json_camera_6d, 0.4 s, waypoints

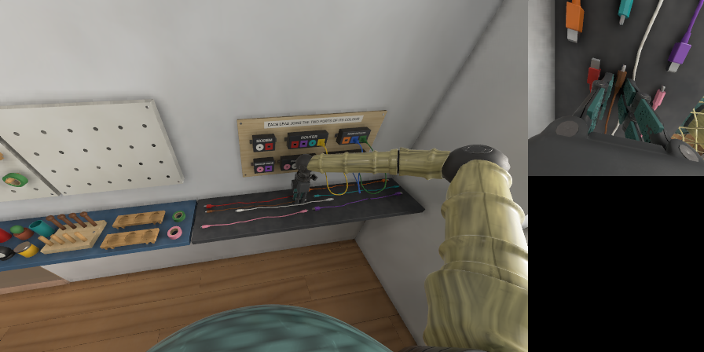R 183 121 927, 0 76 65, 14 64 -75, 20. Base. Camera 1433, 0 -76 -65
{"arm": {"position": [0.183, 0.121, 0.927], "rotation": [0.991, -0.090, 0.104, 0.137, 0.645, -0.752], "gripper": 0.020}, "base": [0.000, 0.000, 0.000]}

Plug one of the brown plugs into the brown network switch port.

{"arm": {"position": [0.183, 0.124, 0.930], "rotation": [0.990, -0.087, 0.108, 0.139, 0.650, -0.747], "gripper": 0.000}, "base": [0.000, 0.000, 0.000]}
